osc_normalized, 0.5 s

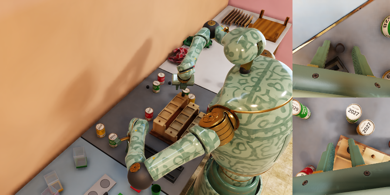R 433 -123 159, 22 -33 -92, -83 -55 0, 29. L 455 319 23, 17 18 -97, 71 -71 0, 46. Base. Camera -32 890 1142, 41 -59 -70, -82 -58 2

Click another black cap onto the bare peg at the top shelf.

[0.358, -0.054, 0.014, 0.216, 0.094, -0.476, 0.48, 0.000, -0.004, -0.034, -0.001, 0.005, 0.001, 1.00, 0.000, 0.000, 0.000]
